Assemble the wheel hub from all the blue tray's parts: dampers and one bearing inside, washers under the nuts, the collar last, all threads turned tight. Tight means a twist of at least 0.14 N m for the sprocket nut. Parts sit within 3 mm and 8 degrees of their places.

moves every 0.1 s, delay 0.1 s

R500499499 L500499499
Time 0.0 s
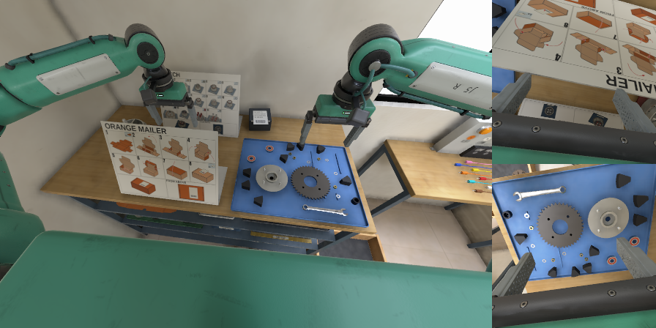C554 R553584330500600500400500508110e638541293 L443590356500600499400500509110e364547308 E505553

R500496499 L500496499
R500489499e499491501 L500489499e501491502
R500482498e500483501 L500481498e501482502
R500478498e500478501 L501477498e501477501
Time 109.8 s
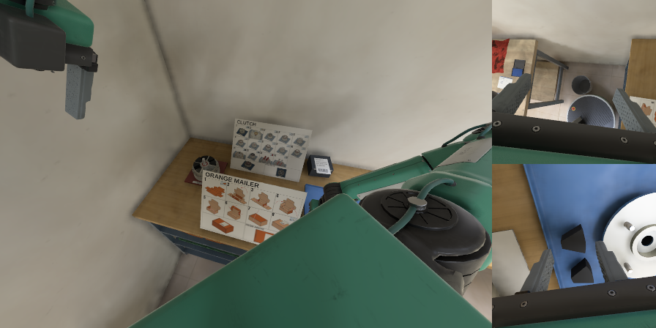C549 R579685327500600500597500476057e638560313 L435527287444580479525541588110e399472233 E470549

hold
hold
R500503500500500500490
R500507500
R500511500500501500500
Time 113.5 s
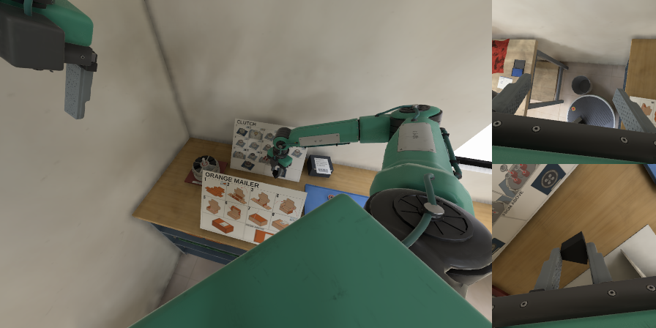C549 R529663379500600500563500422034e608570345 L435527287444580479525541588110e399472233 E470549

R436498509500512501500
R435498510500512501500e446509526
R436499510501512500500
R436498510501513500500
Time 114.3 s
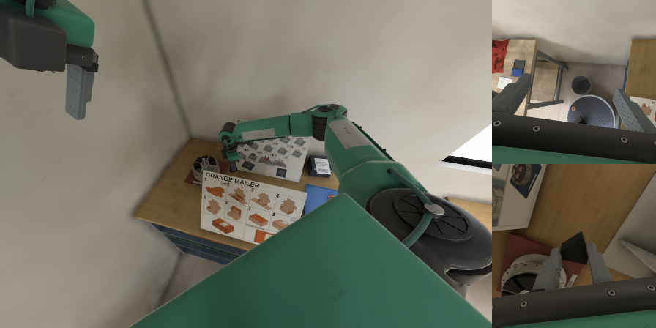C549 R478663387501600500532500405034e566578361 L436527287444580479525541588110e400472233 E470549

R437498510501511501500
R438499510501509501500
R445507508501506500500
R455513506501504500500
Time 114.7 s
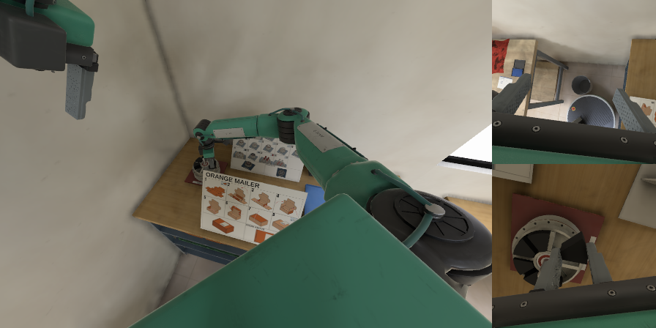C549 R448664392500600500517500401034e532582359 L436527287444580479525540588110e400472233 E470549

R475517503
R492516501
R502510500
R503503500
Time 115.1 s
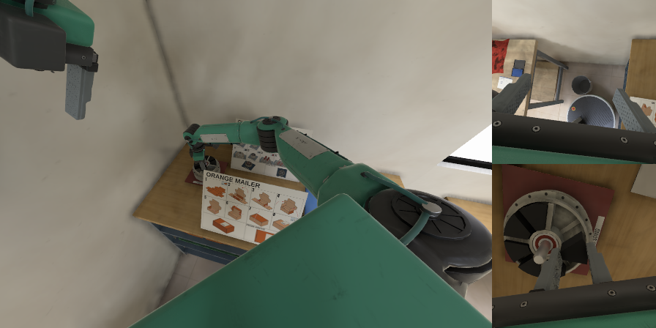C549 R441670393500600500515500401034e523586356 L436527287444580479525540588110e401472233 E470549

hold
hold
R500503498
R501507497
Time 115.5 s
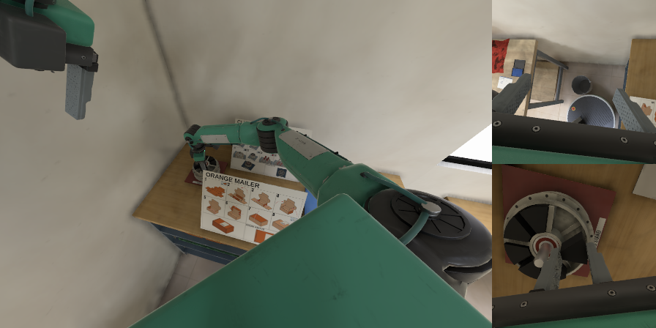C549 R441671393500600500515500401034e522586355 L436527287444580479525540588110e400472233 E470549

R501509498
R500510499
R500510499
R500509499
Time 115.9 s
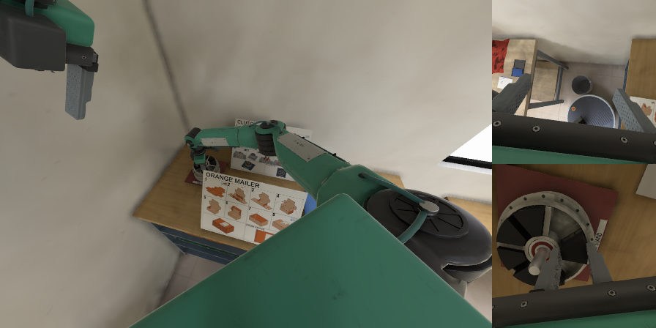C549 R441676393500600500515500401034e520589354 L436527287444580479525540588110e400472233 E470549

R500504499
hold
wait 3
R501498498
hold
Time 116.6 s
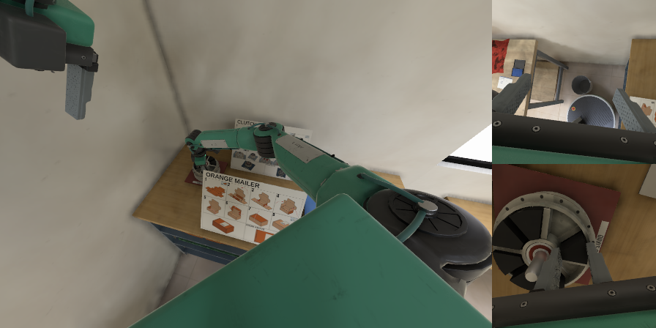C549 R441677393500600500515500401034e520590353 L436527287444580479525540588110e400472233 E470549

hold
hold
R501499499500500500510
R501499498500500500508
hold
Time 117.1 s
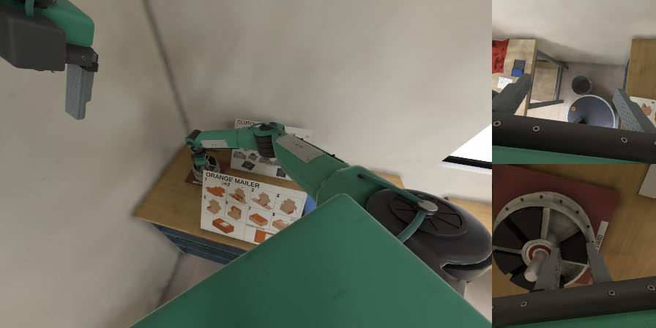C549 R441677393500600500515500401043e520590353 L436527287444580479525540588110e400472233 E470549

hold
hold
R500498499
R500494499
R501487499
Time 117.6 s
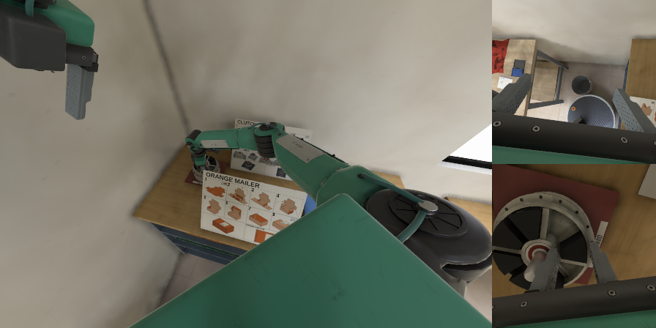C549 R441677393500600500515500401042e520590353 L436527287444580479525540588110e400472233 E470549

R505476498
R510463496
R525465492500497500500
R546480487499494500500
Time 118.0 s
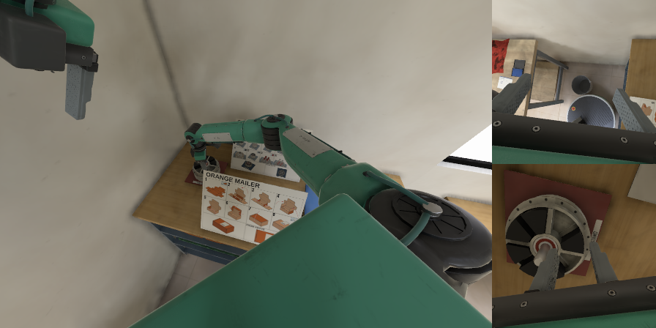C549 R444666392500600501516501401042e526584357 L436527287444580479525540588110e401472233 E470549

R561494483499491500500
R565499481499488500500
R565500481499486500500
R564500481499485499500e560490497
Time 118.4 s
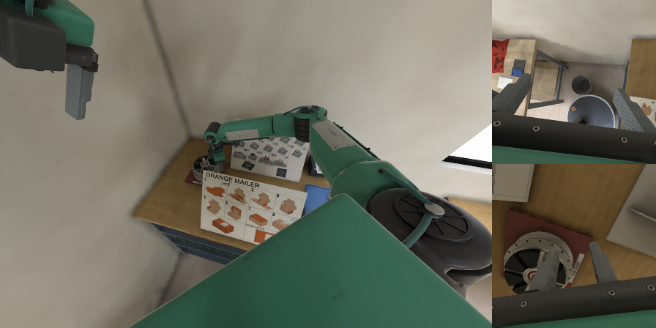C549 R472663385499600501533501406042e559579361 L436527287444580479525541588110e400472233 E470549

R563500481499485499500e559489493
R562499481500485500500e558490489
R563500481499485500500
R564500481499485499500
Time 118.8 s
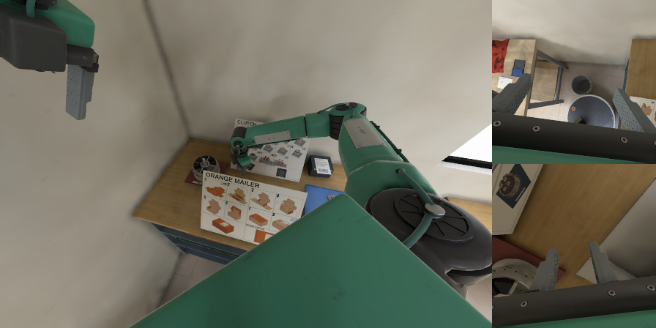C549 R496663378499600501551501414042e578576359 L436527287444580479525540588110e400472233 E470549

R563500481500485499500
R563499481500485500500
R562498481499485500500
R561499481499486499500
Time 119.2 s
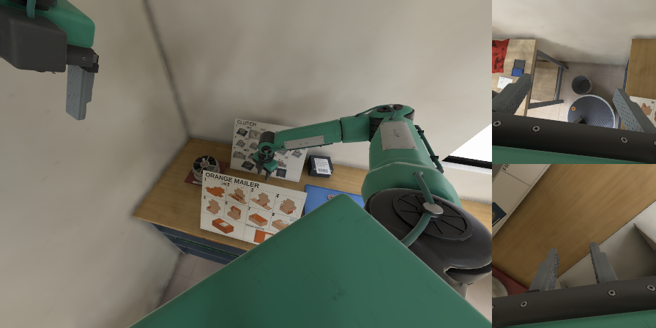C549 R523663371499600501568501427042e603571349 L435527287444580479525541588110e400472233 E470549

R562500481500486499500
R561499481500485500500
R561499480500485500500
R561499477500486500500
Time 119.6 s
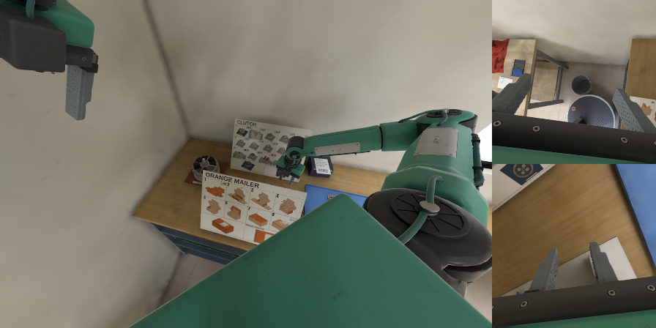C549 R549663364499600500583501444042e623566333 L435527287444580479525541588110e399472233 E470549

R560499473500486499500
R557500469500485499500
R550501461500485500500e527483452
R541501452499485500500e523484451
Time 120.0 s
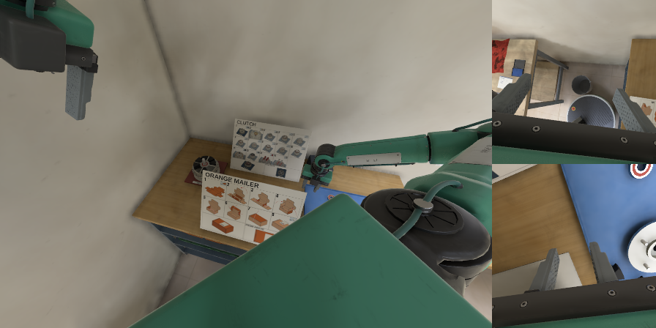C549 R577664350500600500594500466042e641556307 L435527287444580479525541588110e399472233 E470549

R523502445500485500500
R503503440500485500500
R488509440500486500500
R482519443500487499500
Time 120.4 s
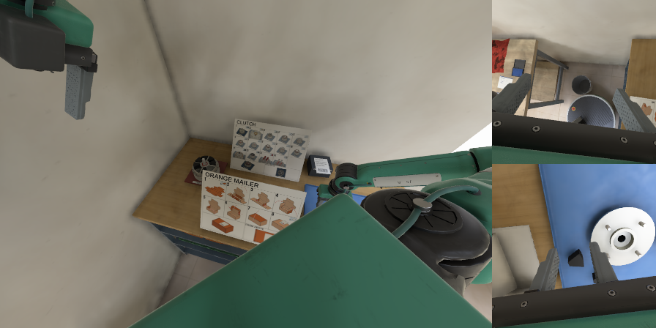C549 R582665329499600501599501485042e645551296 L435527287444580479525540588110e399472234 E470549

R484530454499490499500
R489540468499493500500
R494540482
R498529491500499500500
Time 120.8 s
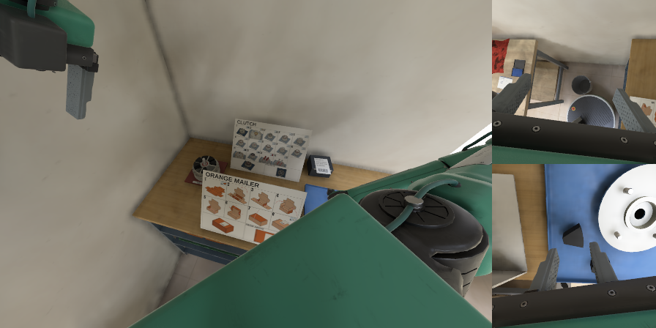C549 R576680312500600500600500498042e641556307 L435527288444580479525541588110e399472234 E470549

R499515497
R500505498
hold
hold
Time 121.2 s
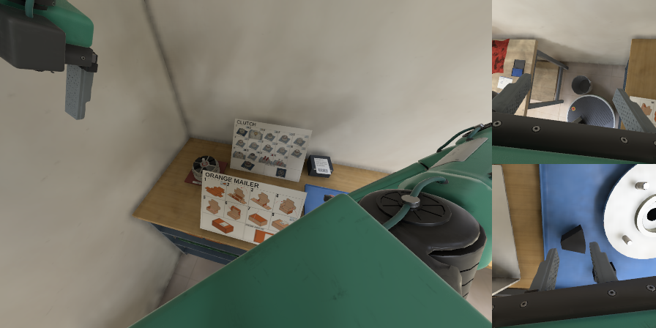C549 R576686311500600500600500498042e637561315 L435527287444580479525540588110e399472233 E470549

R499499499
hold
hold
R500499499
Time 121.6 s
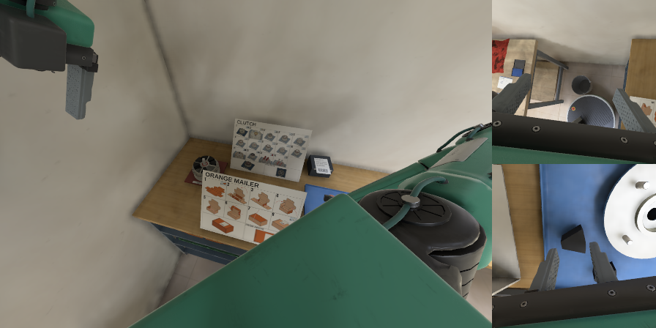C549 R576686311500600500600500498042e637561315 L435527287444580479525541588110e399472234 E470549

R500500499500500500505
R500503499
R499506499
R499510500500501500500
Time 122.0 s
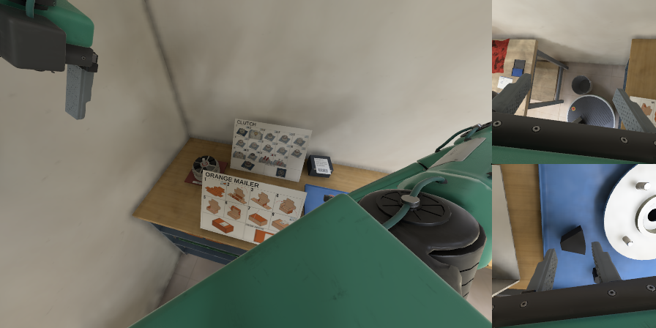C549 R576687311500600500600500498047e636562316 L435527287444580479525540588110e399472234 E470549

R499512500
R500510500
R500507498
R500503498
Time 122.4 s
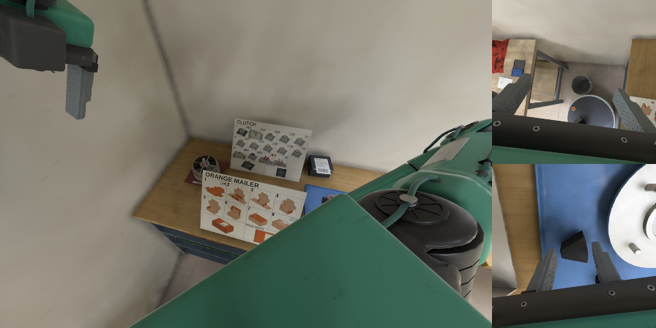C549 R576692312500600500600500497047e634564319 L435527287444580479525541588110e399472233 E470549

hold
hold
hold
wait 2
R499500499
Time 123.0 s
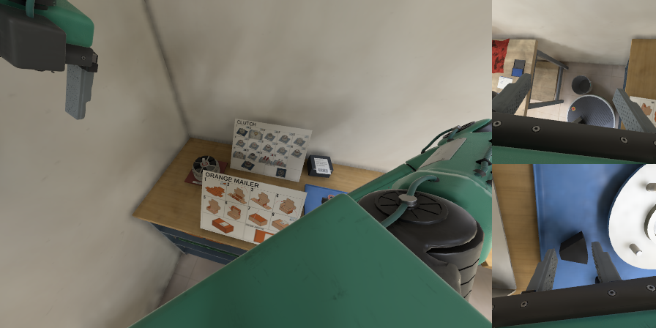C549 R576692312500600500600500497047e634565320 L435527287444580479525540588110e399472234 E470549

hold
hold
hold
R499499499500500500483
hold
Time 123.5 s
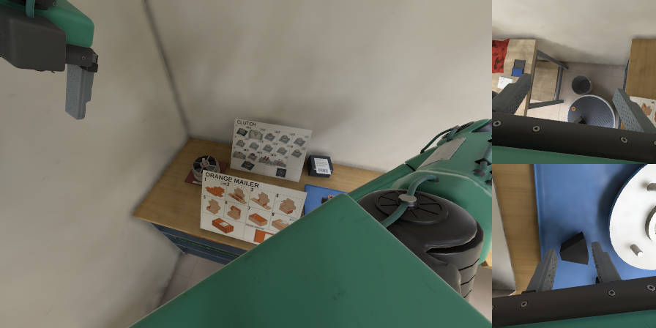C549 R576693312500600500600500497047e634565320 L435527287444580479525541588110e399472234 E470549

R500499499
R500499499501500500492
R500496498
R499490498500500500500
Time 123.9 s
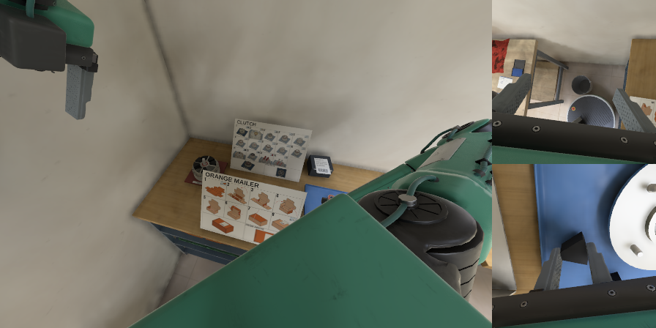C549 R576692312500600500600500497033e634565320 L435527287444580479525541588110e399472234 E470549

R500478499
R500463500
R502451506500501500500e521469463 Le500501502
R506446517500502500500
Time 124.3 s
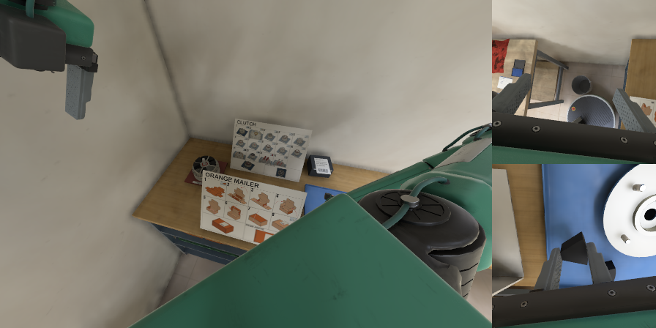C549 R576681312500600500600500497033e638560313 L435527287444580479525541588110e399472233 E470549

R512454531500504500500
R516469546500506500500
R516483556500506500500
R509493560501506500500
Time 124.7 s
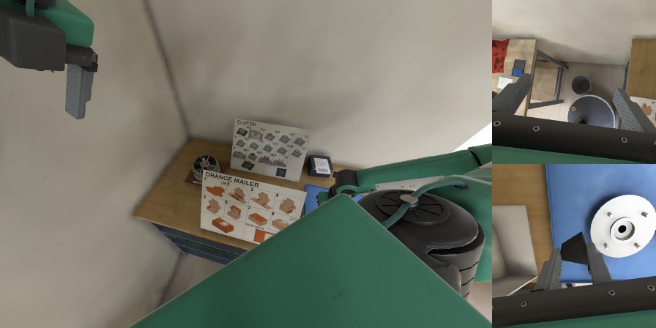C549 R581664328500600500600500491033e645548299 L435527288444580479525540588110e399472234 E470549

R494498559501506500500
R475499553501507499500
R458499544501507499500
R448499536501506500500
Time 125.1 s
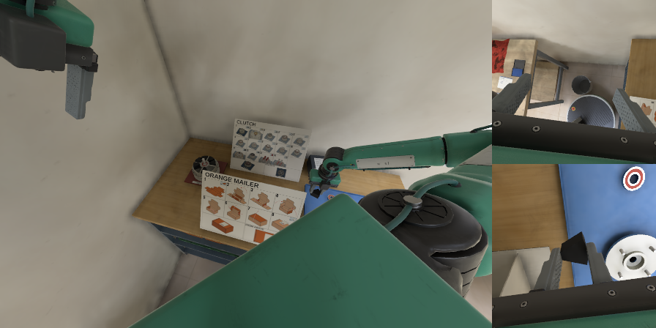C549 R575663352500600500598500481033e641554307 L435527287444580479525541588110e399472234 E470549

R444499529500506500500
R442499525500507500500
R441498522501507500500e462520544
R440498520501506500500
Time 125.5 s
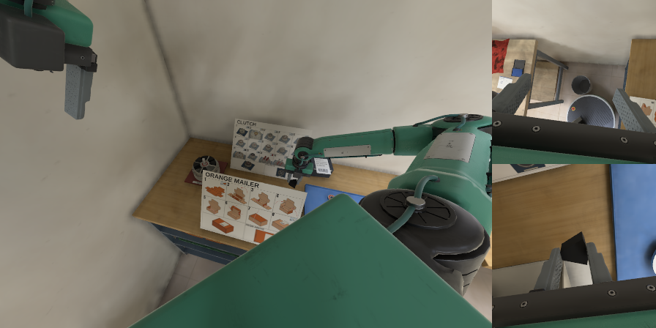C549 R551663365500600499596500471033e629565326 L435527287444580479525540588110e399472233 E470549

R439498519501506500500
R438500517500507500500
R438499518500507500500
R439498518501506500500
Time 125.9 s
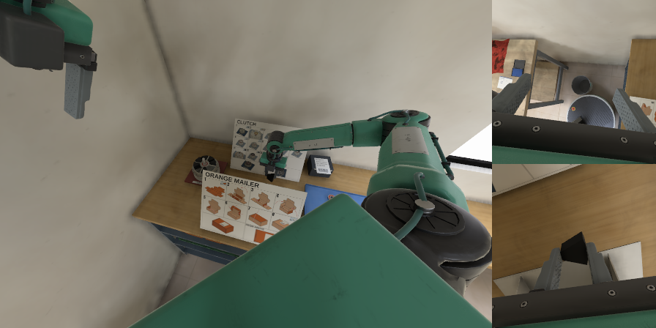C549 R522663374500600499592499461033e605575347 L435526287444580479525540588110e399472233 E470549

R440499517501506500500e446511527
R439499518501506501500
R438498519501507501500
R439498518501507500500
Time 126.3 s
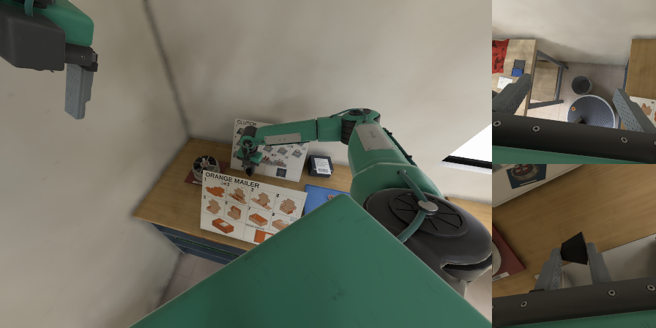C549 R496663383500600500588500452033e581580357 L435527287444580479525540588110e400472233 E470549

R439498518501506500500
R439499518501506500500
R439499518501506500500
R439499517501505500500
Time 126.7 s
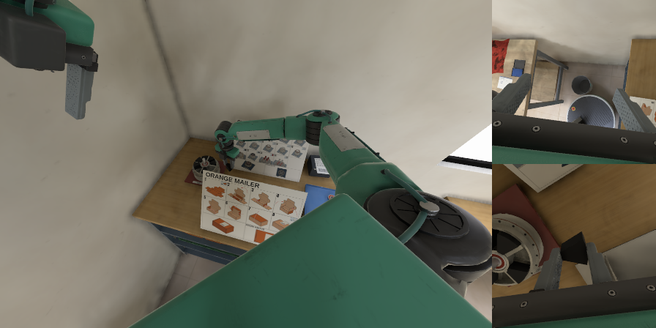C549 R470663391501600500583499444033e555584361 L436527287444580479525541588110e400472233 E470549

R443502516501504501500
R451510514501503501500
R467516510
R486518504
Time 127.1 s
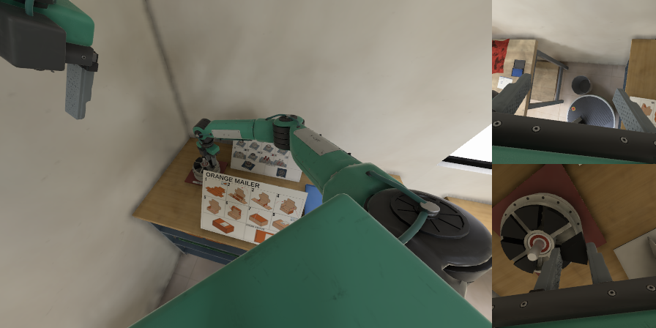C549 R450666396500600499581500441033e535586359 L436527287444580479525540588110e401472233 E470549

R499514501
hold
hold
R501499499
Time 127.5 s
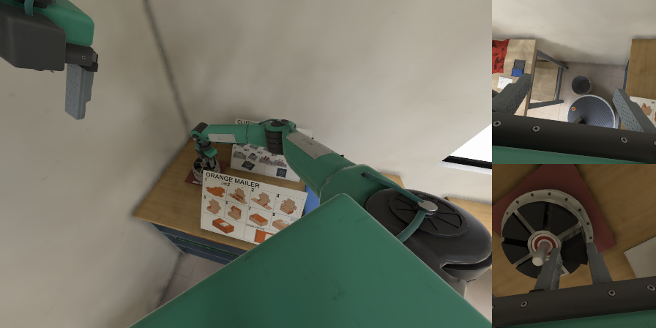C549 R448671397500600500581500441033e529589356 L436527287444580479525540588110e400472233 E470549

hold
R500501499
R501505499
R501508500
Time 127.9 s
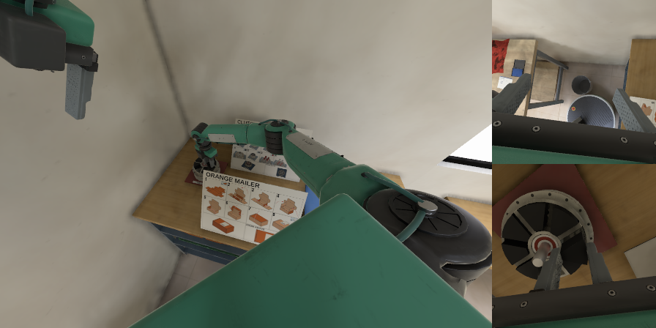C549 R448671397500600500581500441033e529589356 L436527287444580479525540588110e400472233 E470549

R501509500
R501509500
R501509500
R501506500
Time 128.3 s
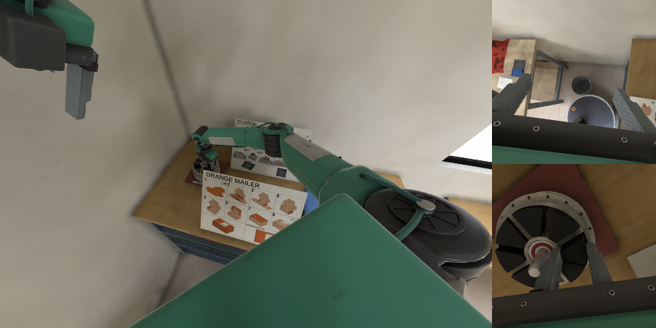C549 R449677398500600500581500441033e527592355 L436527287444580479525540588110e400472233 E470549

R501502499
hold
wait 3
R502499499
hold
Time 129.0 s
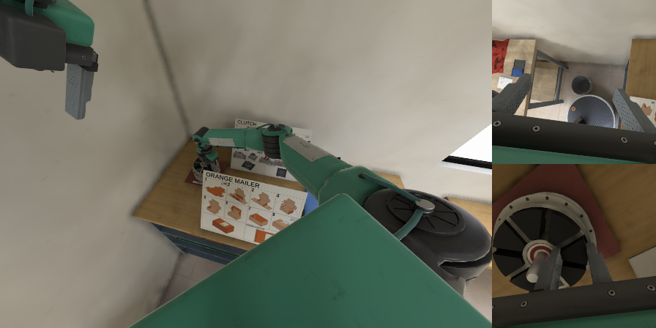C549 R449677398500600500581500441033e527592355 L436527287444580479525540588110e400472233 E470549

hold
hold
R501499499500500499510
R501499499500500499508
hold
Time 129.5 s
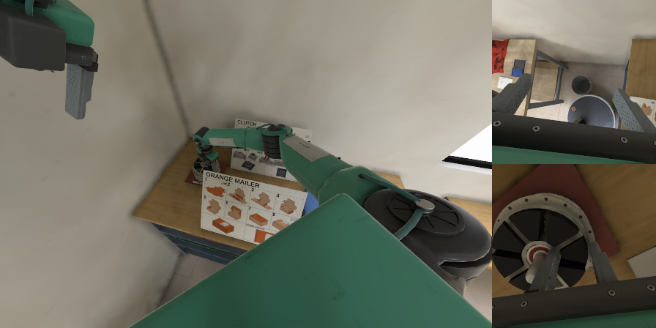C549 R449677398500600500581500441043e526592355 L436527287444580479525540588110e400472233 E470549

hold
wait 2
R500495499
R500488499
R502477498500499501500
